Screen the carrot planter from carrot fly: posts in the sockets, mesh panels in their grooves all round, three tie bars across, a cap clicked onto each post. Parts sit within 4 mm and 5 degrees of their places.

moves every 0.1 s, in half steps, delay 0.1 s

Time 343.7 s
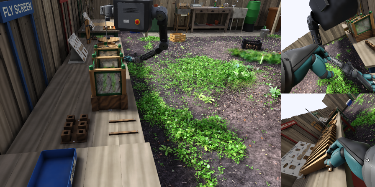C528 R453683816401510492493510599005t514537624i523556625m505557624r490543556e563623763 L495607840506594467456532584041t515481624i524426625m506425625r490459566e404555848

Rm499480488
hold
hold
hold
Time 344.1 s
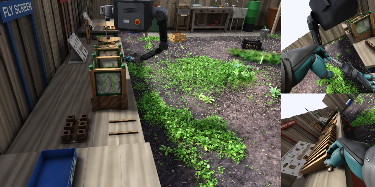C528 R453683816401511492493511599005t514537624i523556625m507557624r490543556e564623763 L495607840506594467456532584041t515481624i524426625m506425625r490459566e404555848

hold
Rt508538479i496478489m498483491 L503492485504500501500t500495500i500504500m500505500
Rt503516495i498491497m499493498 L506482470508502500500
Rt500499500i500501500m500501500 L506476462510502500500t500495500i500504500m500505500
Rt500497500i500503500m499503500 L506476462508502500500t500496500i500504500m500505500
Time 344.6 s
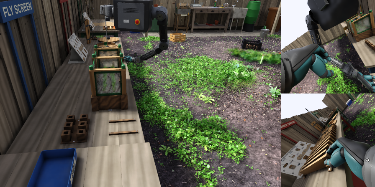C528 R453683816401511492493511599008t514535625i523557626m507558625r490543556e564623763 L496604836505596471456528585032t515477624i524429625m506430625r490459566e402553848

Rt500496499i500505499m500505499 L508476461509502502500t500496500i500504500m500505500
Rt501494500i500506500m499507500r500499504 L508476460509502502500t500496500i500504500m500506500
R502500500i500504500r500498506 L508476460511502502500t500496500i500504500m500506500
R506498501t501498500m499504501r500497507 L506478462510500500500t500495500i500504500m500506500
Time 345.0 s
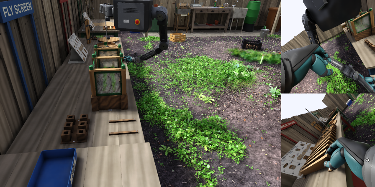C528 R453683816401511492493511599019t514529624i523563625m506564624r490542559e564623763 L498599828503597478457522588022t515472624i524434625m506437626r490459566e402549847

R521496502m500503501r500499505 L506478462510502500500t500495500i500504500m500506500
R538496506i501500500m500500501r500500504 L506478462508502500500t500495500i500504500m500505500
R553496507t500501500m500497500 L508476461509502502500t500495500i500504500
R561492508m500497500r500500502 L508476461509500502500t500495500i500505500
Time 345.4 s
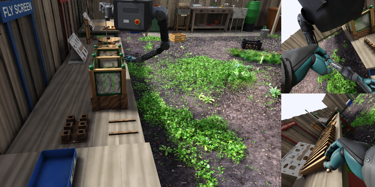C528 R460682817401511492494511599020t515530624i524563625m506565625r490540565e570622763 L499595821503599484458515589010t515467625i524439625m506443626r490459566e402545848

R571482506504502499500 L508476461511502502500t500496500i500505500
R585470505508504498500 L508478461510502500500t500493498i499503499m500504498
R599458504512508499500 L508476461510502500500t500499500i499500500m500501500
R605450504514508499500 L508476461509502502500i500501500m500499500
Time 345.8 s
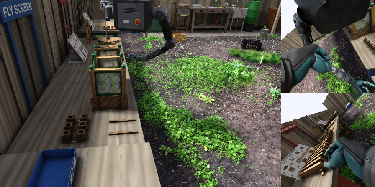C528 R476677818401512496497506600018t515530624i524563625m506564625r490540566e584617759 L501590813502600491459509591001t515461624i523443625m506446625r490459566e404540848

R605446504514508499500 L508476461509502502500
R606444506516508499500 L508478460509502502500
R606446506516510499500 L507480464508502500500
R603446505516510499500 L505482466508502500500
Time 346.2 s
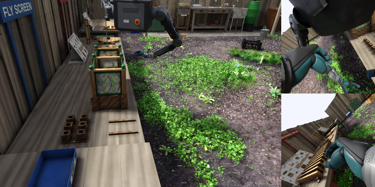C528 R497666819401514503503495600018t515530624i524563625m506563625r490540566e600609752 L502586806500600498460502592004t515463624i524444625m506443625r490459566e408535849

R603448505514510499500 L502488479
R606446506516508499500e560442473
R604448507516508499500e554440476
R597450506514508499500
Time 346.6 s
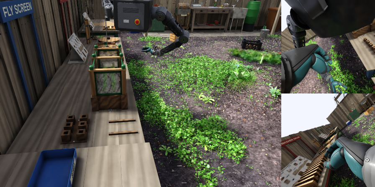C528 R518655821402515511509484598018t515530624i524563625m506563625r490540566e613598745 L502584803500600500460500592004t515463625i524444625m506443625r490459566e409533848

R576460502510508500500
R553472501508504500500 L500500500
R525486501504502501500
R509496502
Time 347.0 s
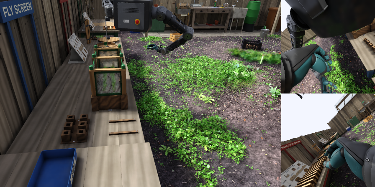C528 R530649821402515515512479597018t515530624i524563625m506563625r490540566e618591741 L502584803500600500460500592004t515463625i524444625m506443625r490459566e409533849

hold
hold
hold
hold
R500500500 B497499505
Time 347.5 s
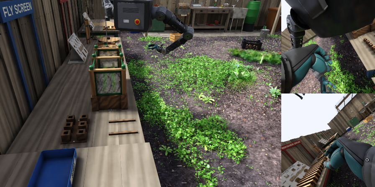C528 R530649821402515516512479597018t515530624i524563625m506563625r490540566e618591741 L502584803500600500460500592004t515463625i524444625m506443625r490459566e409533849

B492496513
B485493524
B478491534
B472489543
